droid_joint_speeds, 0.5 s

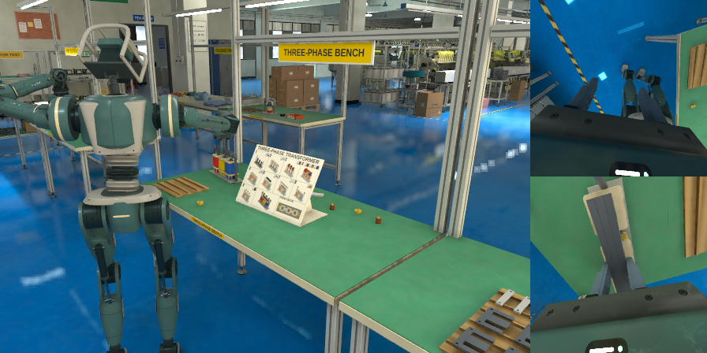R joints 63 57 -57 66 -107 93 -18, 521 -473 957, 0 0 -100, -38 92 0, 27. L joints 125 71 -95 125 -64 107 -124, 319 288 1187, 0 0 -100, 0 -100 0, 71. Torso joints 459. Base. Camera -1709 -305 1506, 94 -17 -30, -18 -98 0

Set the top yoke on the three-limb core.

[-0.05, -0.02, -0.02, -0.04, -0.02, -0.07, 0.01, 1.00, 0.00, 0.00, 0.00, 0.00, 0.00, 0.00, 0.00, 0.35, 0.000, 0.000, 0.000, 0.000]
